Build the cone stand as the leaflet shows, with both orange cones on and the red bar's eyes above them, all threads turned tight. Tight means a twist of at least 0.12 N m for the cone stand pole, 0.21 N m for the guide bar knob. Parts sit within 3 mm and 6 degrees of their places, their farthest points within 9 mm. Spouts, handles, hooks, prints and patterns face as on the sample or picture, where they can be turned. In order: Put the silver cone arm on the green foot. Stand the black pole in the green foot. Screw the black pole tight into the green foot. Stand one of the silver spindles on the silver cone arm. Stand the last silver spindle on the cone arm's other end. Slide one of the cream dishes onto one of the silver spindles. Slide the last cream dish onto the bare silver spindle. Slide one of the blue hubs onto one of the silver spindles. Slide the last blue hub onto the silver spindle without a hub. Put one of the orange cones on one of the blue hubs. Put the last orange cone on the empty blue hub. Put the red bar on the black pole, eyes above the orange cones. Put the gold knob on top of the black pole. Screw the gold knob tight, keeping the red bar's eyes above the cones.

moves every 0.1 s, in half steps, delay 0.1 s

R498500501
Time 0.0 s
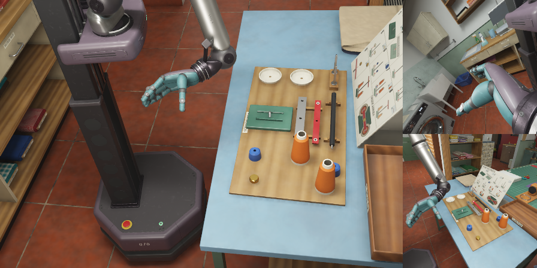C547 R447733494464525410407494536096t515488623i521606624m504606625r487607622l472604602e469644558

B502495500
B507483500
B513469500
B516460500
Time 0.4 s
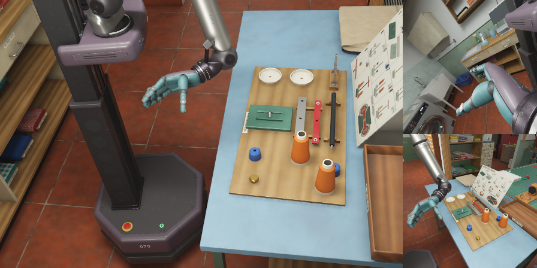C547 R448732491464525410407494536096t515488623i521606624m504606625r487607622l472604602e471645555

R499502491 B516461500
B512470500
B506486500
hold
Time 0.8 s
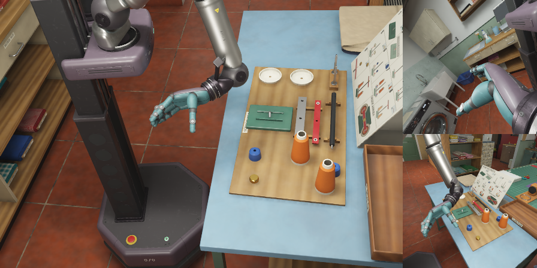C547 R454733473464526410407494536096t515488623i521606624m504606625r487607622l472604602e476645539

hold
hold
hold
hold
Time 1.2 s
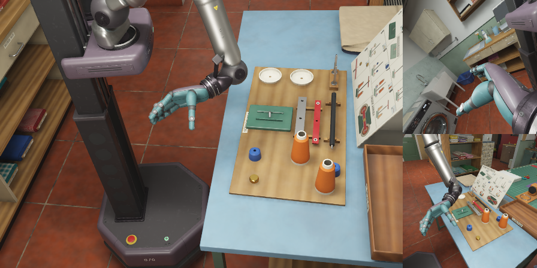C547 R454733475464525410407494536096t515488623i521606624m504606625r487607622l472604602e477644539

hold
hold
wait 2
Ri501500500r500495501
Rm501500500r500472499l501485506
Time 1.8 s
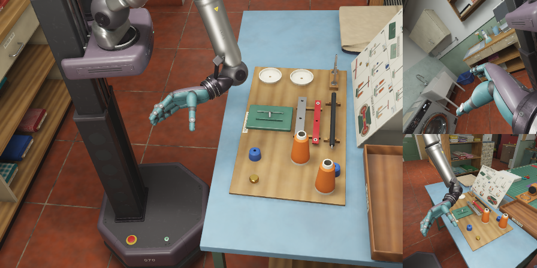C547 R454733475464525410407494536096t515488623i521606624m504606625r487607622l472604602e477644538

Ri502500500m502500500r501440477l505454502
Rr502441452l507437478
Rr505465447l506452454
Rr503492467l505480457
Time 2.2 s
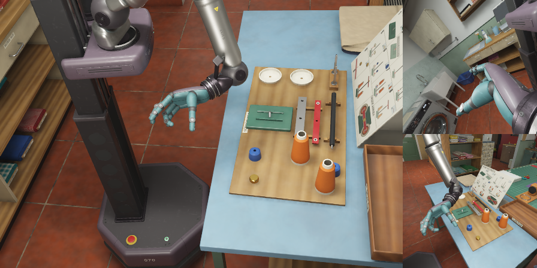C547 R454733475464525410407494536096t515488623i523605624m506606625r490542588l476547595e477644538

Rr500499491l500499478
Rr500500498l501500496
R504500502498504497500t500509501i501488501m500491500r499500498l500501497
R521504511496516490500t500512501i501485501m500488500
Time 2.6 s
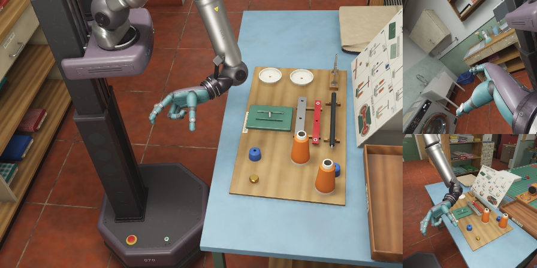C547 R454733475464525410407494536096t515488623i523605624m506606625r490540568l479538562e477645538

R540506520493528481500t500513501i500487500m500488500
R559510527492540472500t500512500i500489500m500488500
R569510532489548467500t500513500i500488500m500488500
R576512535488554462500t500512500i500487500m500488500
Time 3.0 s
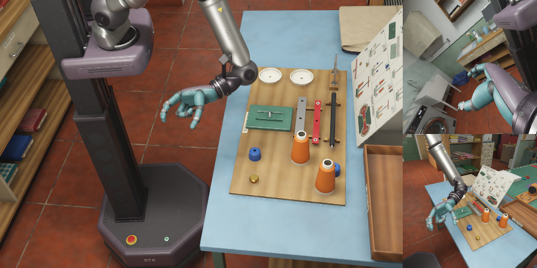C547 R459734478455526415412504548074t515502624i524589625m506592625r490540566l478539560e477646537

R580512538488556462500t500512500i500489500m501488500
R580512538487558461500t500510500i500495500m501489500
R580510538486558462500t500503500i500496500m500495500
R580510538486558462500t500502500m500496500
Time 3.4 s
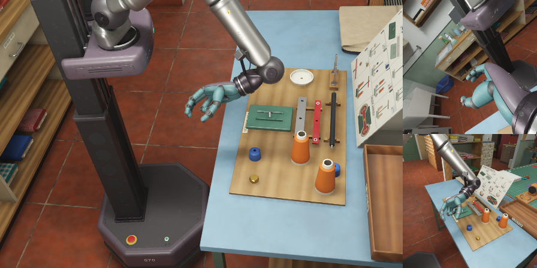C547 R472736484436532430435524572044t515517624i524575625m507577625r490540566l478539560e478649533

R579510536487558461500
R579510536487558461500t501510498i499495499m500494498r500501498l501500499
R576510535487560461500t500502500i500499500m500499500r500501500l501500500
R576510535487560461500i500501500m500501500
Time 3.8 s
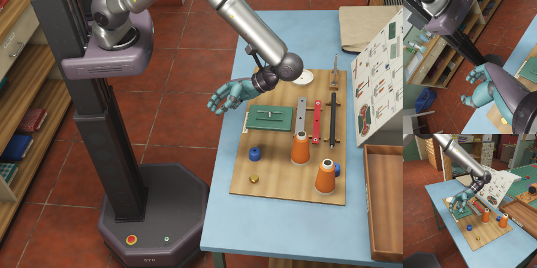C547 R485739491424544451469542585038t515520624i524572625m506572625r490540566l479539559e478652530

R577510537486560459500r500500501
R575508538485558460500
R575508538485558460500
R574508539487560461500
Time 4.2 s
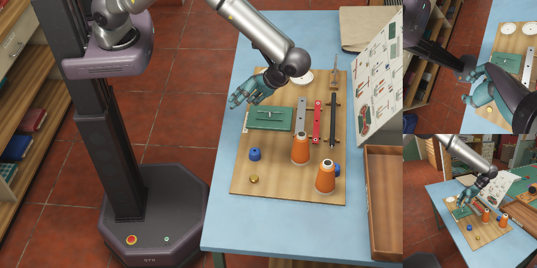C547 R498741498423558474509551586038t515520624i524573625m506573625r490540566l479539560e476651527

R573510537487560461500
R571508538487560461500
R571508538486558459500
R571508538486558459500
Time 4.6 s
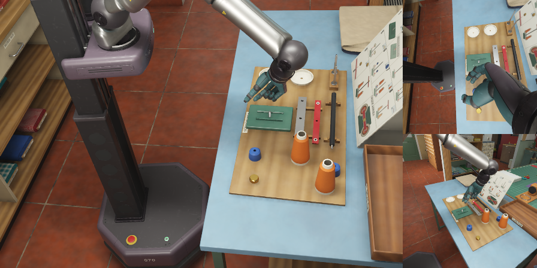C547 R512743505432573494548551571038t515520624i524573625m506573625r490540566l479539560e473646527

R569510539485558460500
R570510541486558462500
R569510542487558461500
R569510542486558459500
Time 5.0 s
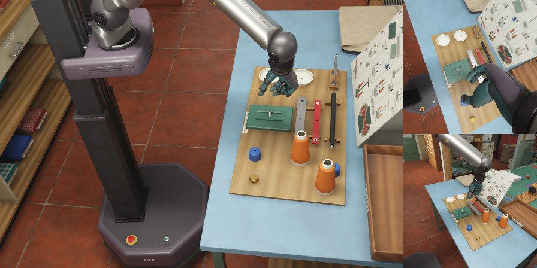C547 R525746512451587507579541546038t515520624i524573625m506573625r490540566l479539560e468639530

R569510542486558459500
R566510542485558460500
R562512539487556463500
R556510538488550465500
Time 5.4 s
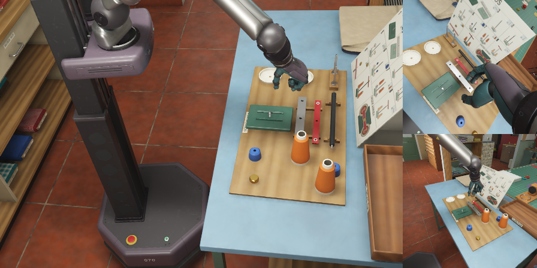C547 R538748520476596513596523513038t515520624i524573625m506573625r490540566l479539560e465633535

R549510533489544471500
R541508529491536475500
R530506522493526481500
R516504511495516489500
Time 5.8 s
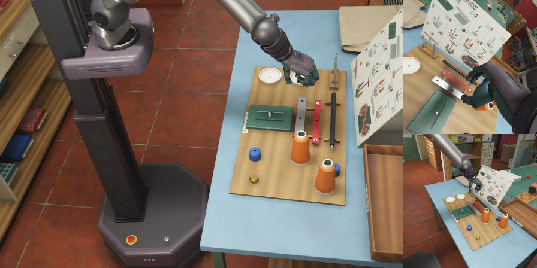C547 R548750525496599510599505486038t515520624i524573625m506573625r490540566l479539560e465632538

hold
R501498502
hold
hold
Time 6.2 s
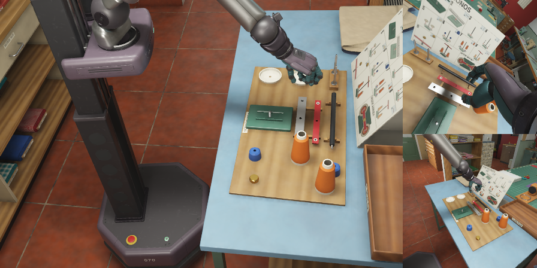C547 R550751527502600509598500479038t515520624i524573625m506573625r490540566l479539560e466632538

hold
hold
hold
R496498500
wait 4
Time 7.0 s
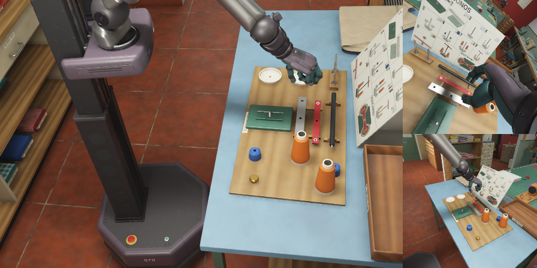C547 R550750527502600508598500479038t515520624i524573625m506573625r490540566l479539560e465632538

R497504499e502506503
R497518499e502520503
R497536499e503538501
R497554499e503552493
R497560499e504558491
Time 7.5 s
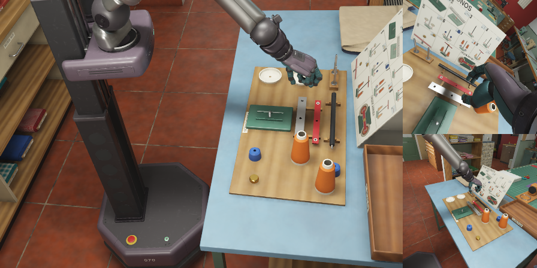C547 R550754527501600509598500479038t515520624i524573625m506573625r490540566l479539560e466637538

R498558501e503558493
R498554501e501556497
R498552501e501556502
R497554499e501556502
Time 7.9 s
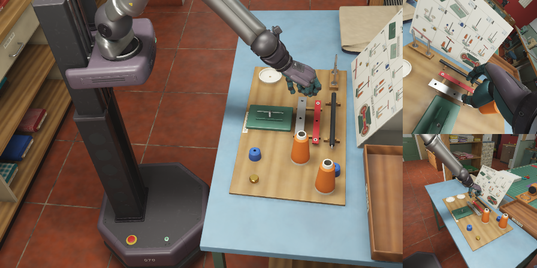C547 R550763527502600509598500479038t515520624i524573625m506573625r490540566l479539560e466644537

R497552499e501554502
R498546501e500550507
R498532501e498540513
Re498522513
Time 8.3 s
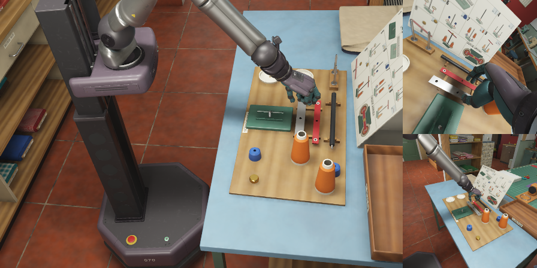C547 R550772527502600508598500479038t515520624i524573625m506573625r490540566l479539560e466654537

hold
hold
hold
R497520499
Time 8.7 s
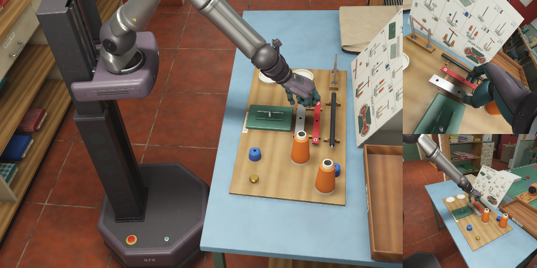C547 R550774527502600509598500479038t515520624i524573625m506573625r490540566l479539560e465656538

R497538499
R498556497
R499564498
R499564498
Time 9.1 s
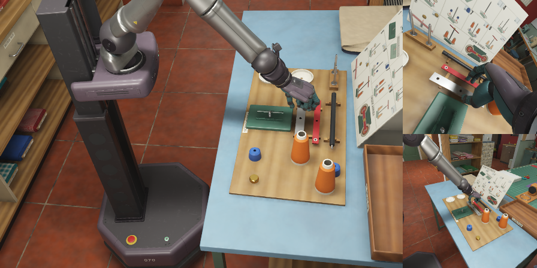C547 R550779527501600508598500479038t515520624i524573625m506573625r490540566l479539560e467659534

R498562501
R498552501
R498540501
R498524501
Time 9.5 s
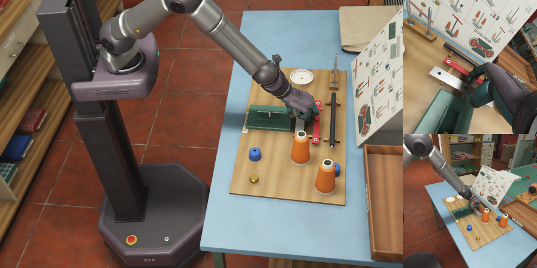C547 R550790527501600509598501479038t515520624i524573625m506573625r490540566l479539560e469668525

hold
hold
hold
Rt500505500i500496500m500495500
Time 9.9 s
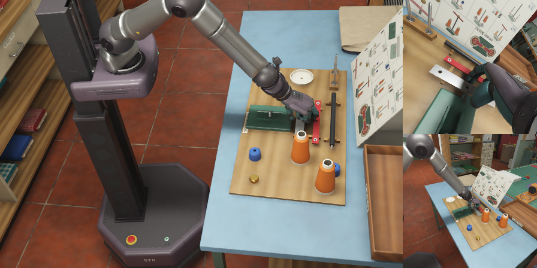C547 R550791527501600508598501479038t515520624i524573625m506573625r490540566l479539560e470669524

hold
Ri500496500
Ri500496500m500495500
Ri500496500m500495500
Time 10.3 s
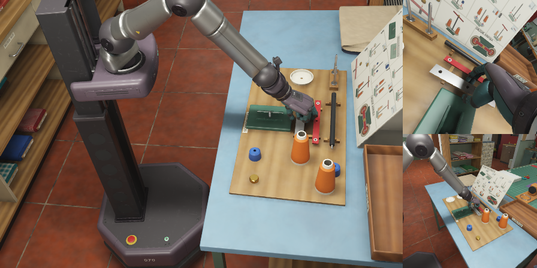C547 R550791527501600509598501479033t515521624i524569625m506569625r490540566l479539560e470669525

Ri500495500m500498500
Rt501500500i500495500m500502500
Rt501500500i500495500
Rt500503500i500499500m500498500
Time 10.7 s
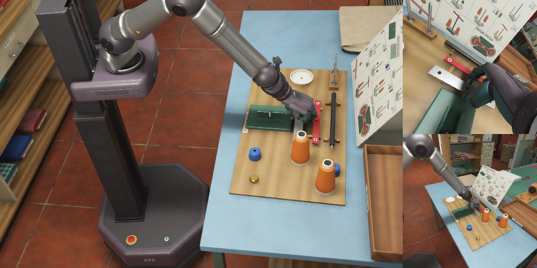C547 R550791527501600509598501479030t515521624i524565625m507566625r490540566l479539560e470669525

Rt501509499i499498499m500494499r500500498l500500499
Rt501515497i499496498m499492497r500500497l500500497
Rt502519496i499493498m499492497
Rr500500497
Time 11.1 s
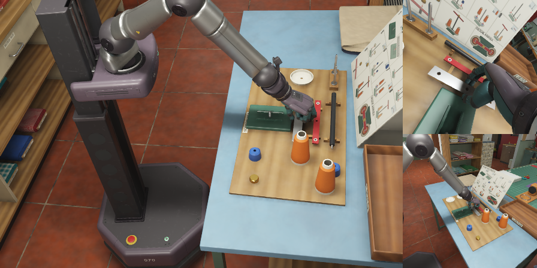C547 R550792527501600509598501479026t515522624i523562625m506563624r490540565l479539558e470669525

Rr500500497l501501498
Rt501518496l501501498
Ri499494498r500500497l501501498
Rt501519496l500500498
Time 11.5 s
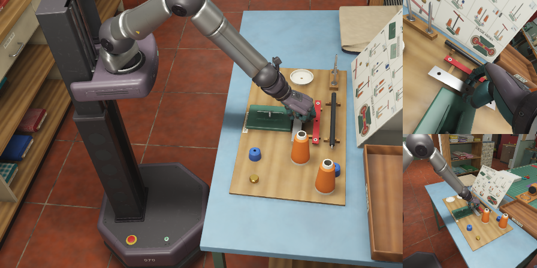C547 R550792527501600509598501479024t515522624i523561625m506561624r490540561l479540555e470669525

Rm500495499r500501497l500500498
hold
R500500500r500501498l500501498
R500480500500502496500
R493464500500512496500
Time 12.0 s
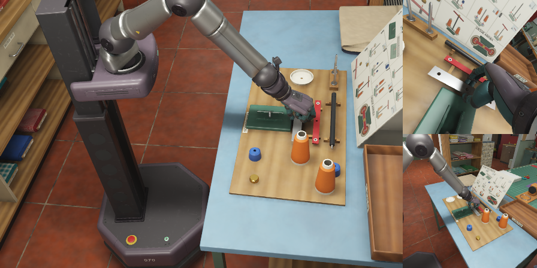C547 R550792527501600509598501479024t515523624i523561625m506561625r490541558l479541553e470669525

R480454503501530497500i499492497m500493497r500501499l500501499
R468460508500548500500t502513497i499493498m500493497e495452571
R462472512500562500500e501456584
R459480509500570500500t503514497r499501499e506466586
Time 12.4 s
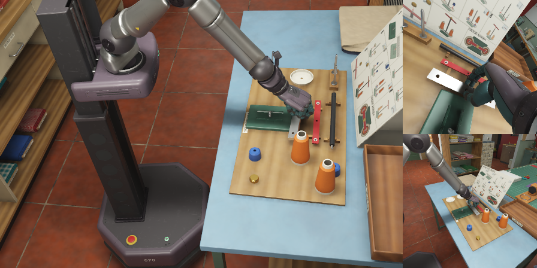C547 R547786527503600508592500461016t514529623i523559624m506560624r490542557l478542551e468661534

R456484509500574500500t503516496i500493499m500493498
R456484509500574500500
R454486510500574500500
R455488511500574500500t503517495i499493498m499492498
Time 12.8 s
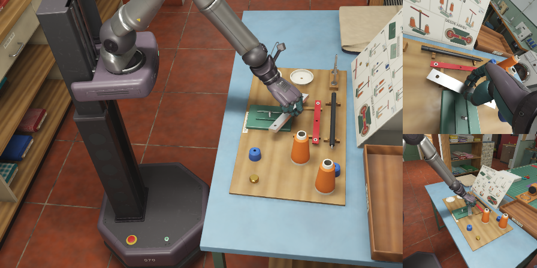C547 R542783529507600507572500431015t515529624i524558625m507560625r490543556l478542551e469657543

R455488511500574500500
R456488513501574502500
R455488511501574502500
R458488512503572501500
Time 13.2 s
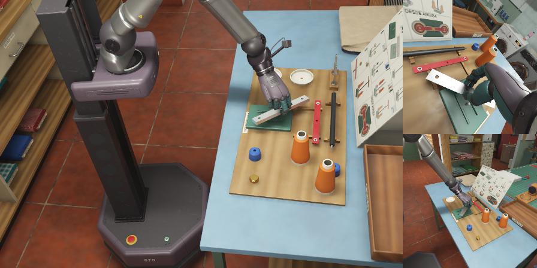C547 R534781531509599503531500405015t515529624i524558625m506559626r490543556l478542551e469656550

R460488511502568499500
R466492509500562500500
R469500507501554502500t499516495i499496499m500487495
R477514505501540502500
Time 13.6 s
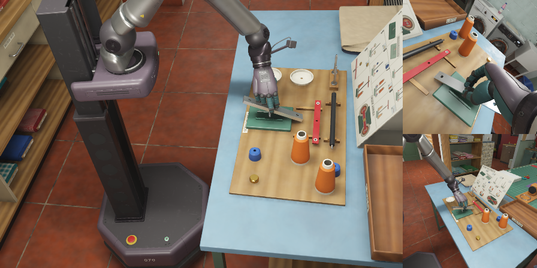C547 R528780532511599501497501400011t518531624i523552623m506561627r490543556l478542551e470657551

R485530502
R493534500500510500500
hold
hold
